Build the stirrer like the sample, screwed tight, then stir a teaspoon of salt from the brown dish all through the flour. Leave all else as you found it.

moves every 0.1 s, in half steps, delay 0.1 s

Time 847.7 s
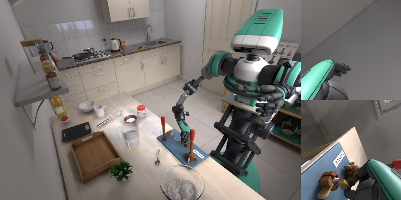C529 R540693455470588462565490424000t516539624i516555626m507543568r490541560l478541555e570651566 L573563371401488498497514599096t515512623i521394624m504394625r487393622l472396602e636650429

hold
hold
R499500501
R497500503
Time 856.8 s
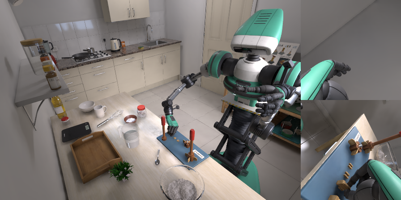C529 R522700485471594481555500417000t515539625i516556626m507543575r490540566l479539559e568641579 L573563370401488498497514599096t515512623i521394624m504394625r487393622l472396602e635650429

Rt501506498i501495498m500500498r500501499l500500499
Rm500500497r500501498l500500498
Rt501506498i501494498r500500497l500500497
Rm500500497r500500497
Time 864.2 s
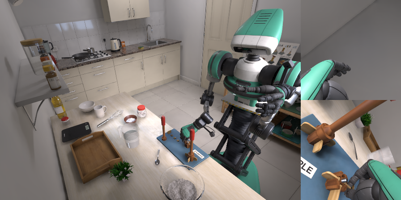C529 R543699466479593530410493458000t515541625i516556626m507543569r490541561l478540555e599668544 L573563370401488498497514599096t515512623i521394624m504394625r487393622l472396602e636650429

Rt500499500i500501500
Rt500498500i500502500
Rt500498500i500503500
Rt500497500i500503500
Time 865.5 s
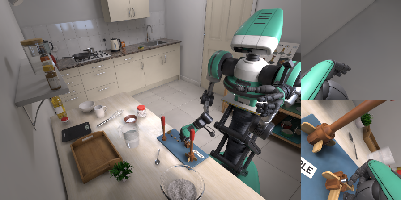C529 R543699466479593530410493458006t515532625i516562626m506543573r490540566l478540558e599668544 L573563370401488498497514599096t515512623i521394624m504394625r487393622l472396602e636650429

R491472521500476497500
R481478543498452493500
R471488563497430489500
R463496575495414487500
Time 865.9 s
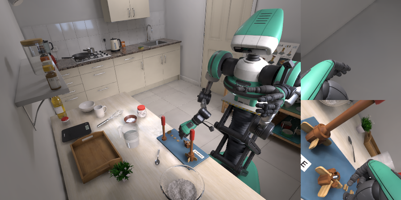C529 R541694470476593526417494444006t515532625i516562626m506543574r490540566l479539559e595666553 L573563370401488498497514599096t515512623i521394624m504394625r487393622l472396602e636650429

R460498578495406487500
R458496568497406492500
R456494552498412496500
R454492540500418500500
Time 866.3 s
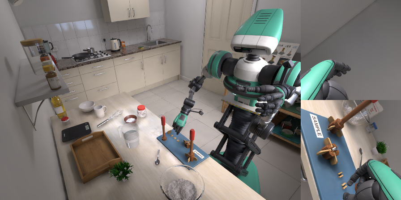C529 R533694484472596507465497406006t515532625i516562626m506543574r490540566l479539559e581648583 L573562371401488498497514599096t515512623i521394624m504394625r487393622l472396602e636650429

R450490533503422503500
R447490530503426506500
R447494524502428507500
R453500521502432507500
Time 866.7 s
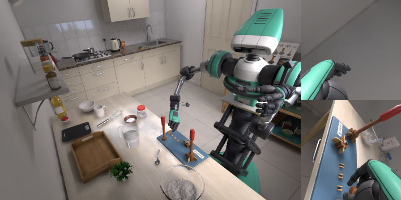C529 R525693490470595492519498402006t515532625i516562626m506543574r490540566l479539559e566626591 L573563370401488498497514599096t515512623i521394624m504394625r487393622l472396602e636650429

R468504514502448504500
R483510509501470501500
R494510503
hold
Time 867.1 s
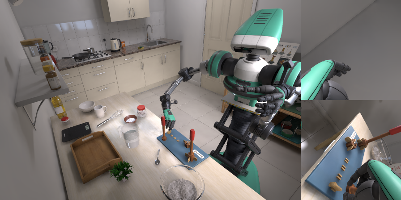C529 R518694492471594482553500415006t515532625i516562626m506543574r490540566l479539559e563628586 L573563370401488498497514599096t515512623i521394624m504394625r487393622l472396602e636650429

hold
R500506500500498500500
R500514500
R500524500500496500500
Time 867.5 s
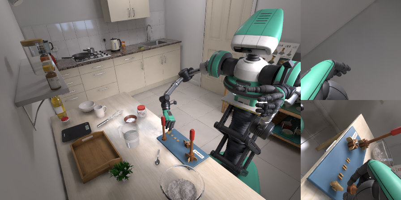C529 R518695492472594482554500416006t515532625i516562626m506543574r490540566l479539559e563629586 L573563370401488498497514599096t515512623i521394624m504394625r487393622l472396602e636650429

R499528499
R499524499
R500514500
R500506500
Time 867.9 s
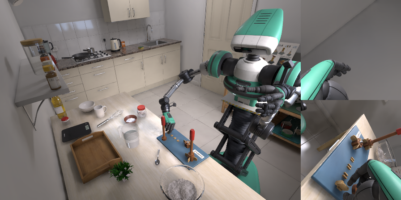C529 R517700492472594481556500417006t515532625i516562626m506543574r490540566l479539559e564632584 L573563370401488498497514599096t515512623i521394624m504394625r487393622l472396602e636650429

hold
R500500500
Rt500504500i500497500
Rt500506500i500494500
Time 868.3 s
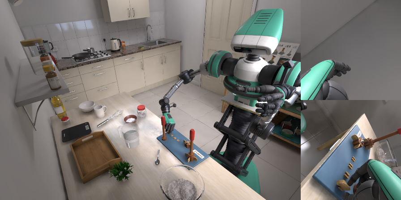C529 R518701492472594481556500417006t515532625i516562626m506543574r490540566l479539559e564632583 L573563370401488498497514599096t515512623i521394624m504394625r487393622l472396602e636650429

hold
Rt500506500i500494500
Rt500505500i501494500
Rt500505500i501494500
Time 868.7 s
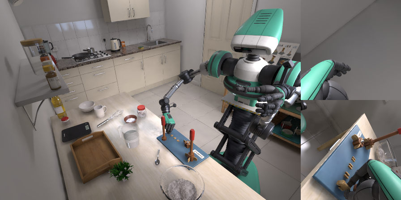C529 R518701492472594481556500417000t515538625i516556626m506543574r490540566l479539559e564632584 L573563370401488498497514599096t515512623i521394624m504394625r487393622l472396602e636650429

Rt501503498
Rt501505498i501495498m500500498r500500498l500500498
Rm500500497r500500497
Rm500500497l500500497
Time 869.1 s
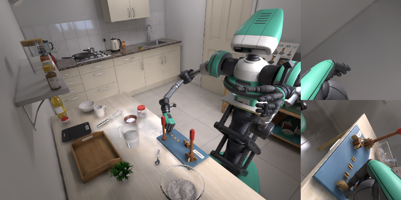C529 R518701492472594481556500417000t515539624i516554626m506543573r490540565l479539558e564632584 L573563370401488498497514599096t515512623i521394624m504394625r487393622l472396602e636650429

Rm500500497r500500497
hold
hold
R500492500t500504499m500500498r500501499l500501499
R501484499
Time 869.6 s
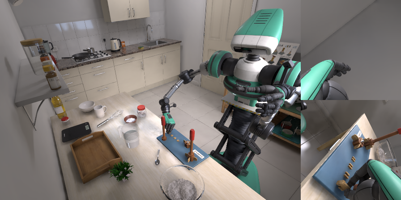C529 R518701492472594481556500417000t515539624i516555626m506544570r490540562l479539556e564632584 L573563370401488498497514599096t515512623i521394624m504394625r487393622l472396602e636650429

R505466494
R510454487
R517456470497500500500
R530468451
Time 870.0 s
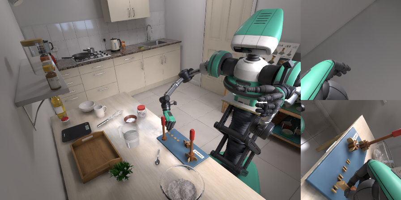C529 R519694490472594481555500417000t515539625i517555626m506544568r490541561l478540555e563630585 L573563370401488498497514599096t515512623i521394624m504394625r487393622l472396602e636650429

R542482435496500499500
R546490428494502497500
R549498425494502497500
R547500424494502497500
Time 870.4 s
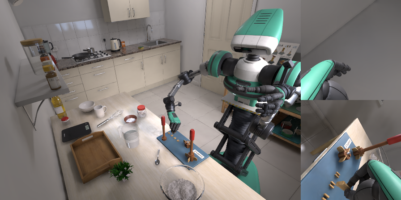C529 R527690477473594478555497416000t515539625i517555626m506544568r490541561l478540555e562633581 L573563370401488498497514599096t515512623i521394624m504394625r487393622l472396602e636650429

R549498422494502497500
R547500424494502497500
R543502431494500497500
R536506441496500499500
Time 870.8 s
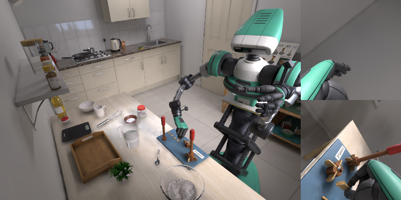C529 R536690462474593475554493416000t515539625i517555626m506544568r490541561l478540555e562640572 L573563370401488498497514599096t515512623i521394624m504394625r487393622l472396602e636650429

R527508460
R516508477
R505504491t502504498
hold
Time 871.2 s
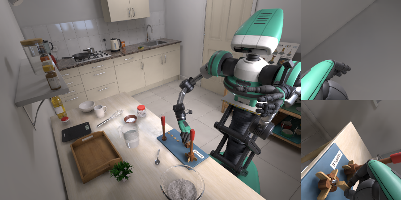C529 R541691454474593474554492416000t515539625i517555626m506544568r490541561l478540555e563645566 L573563370401488498497514599096t515512623i521394624m504394625r487393622l472396602e636650429

hold
hold
hold
R500500500493496502500
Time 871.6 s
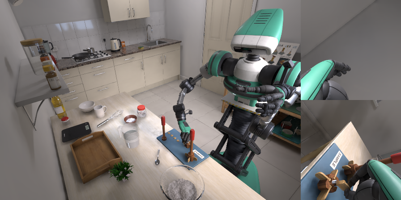C529 R541691454474593474554492416000t515539624i517554626m506544568r490541561l478540555e563645565 L573563370401488498497514599096t515512623i521394624m504394625r487393622l472396602e636650429

R500502500489494503500
R500504500490496505500
R500504500
hold
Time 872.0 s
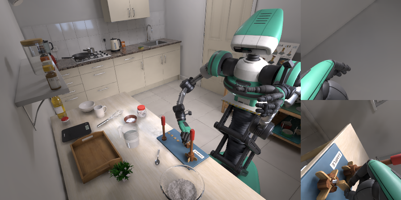C529 R541692454473591468556488418000t515539624i517554626m506544568r490541561l478540555e564645567 L573563370401488498497514599096t515512623i521394624m504394625r487393622l472396602e636650429

R499502501
hold
hold
R499500501
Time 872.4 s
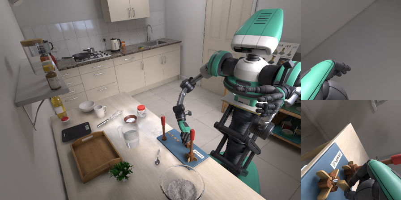C529 R541692454473591468556488418000t515539624i517554626m506544568r490541561l478540555e564645567 L573563370401488498497514599096t515512623i521394624m504394625r487393622l472396602e636650429

hold
R499502501
R500502500
R501502499
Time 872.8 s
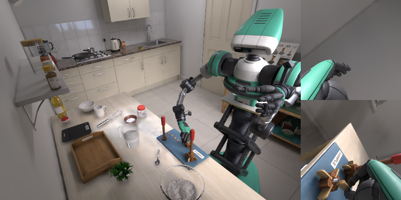C529 R540693454473591468556488418000t515539624i517554626m506544568r490541561l478540555e564645567 L573563370401488498497514599096t515512623i521394624m504394625r487393622l472396602e636650429

R501502499
hold
hold
hold
R500502500500498497500
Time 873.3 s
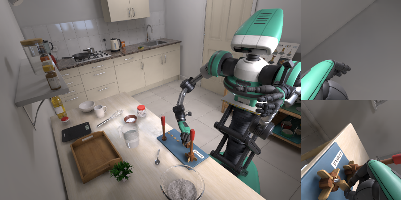C529 R540693454473591468556488418000t515539624i517554626m506544568r490541561l478540555e564645567 L573563370401488498497514599096t515512623i521394624m504394625r487393622l472396602e636650429

R500504500501496496500
R499508499501496496500
R500512500503498497500
R500516500
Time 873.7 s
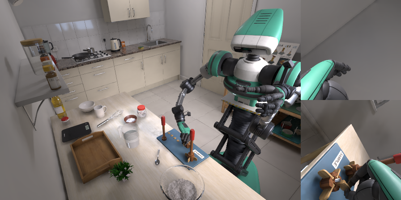C529 R540694454476592468558487419000t515539624i517554626m506544568r490541561l478540555e564646566 L573563370401488498497514599096t515512623i521394624m504394625r487393622l472396602e636650429

R500516500501500499500
R500514500t500503499
R500512500
R500510500
